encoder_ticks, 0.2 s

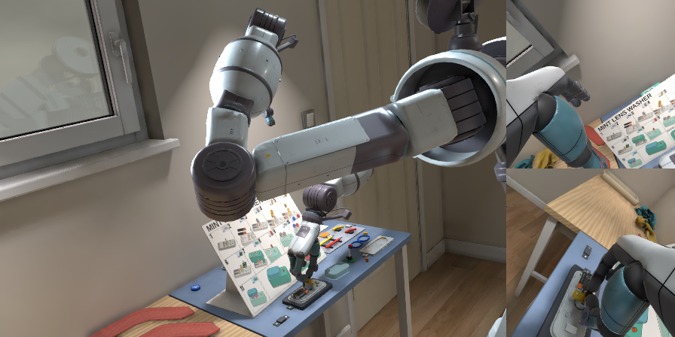R joints 84 23 -104 106 62 -35 0, 490 179 55, 5 5 -100, 1 100 5, 0, tips 24 43 134, 28 69 135, 9 56 79. L joints 86 61 -34 131 74 -109 55, 536 272 560, 0 0 -100, -100 0 0, 119, tips 22 14 152, 30 -130 154, 6 -130 154. Torso joints 533. Base. Camera -348 1169 740, 69 -69 -24, -72 -68 -14
3009,2314,863,3255,2758,1650,2046,0,24,43,134,28,69,135,9,56,79,3029,2736,1663,3533,2891,813,2671,119,22,14,152,30,-130,154,6,-130,154,533,0,0,2048

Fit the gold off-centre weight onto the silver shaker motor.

3008,2313,863,3253,2757,1651,2045,0,25,49,131,29,63,132,9,56,79,3029,2736,1663,3533,2891,813,2671,119,22,14,152,30,-130,154,6,-130,154,533,0,0,2048
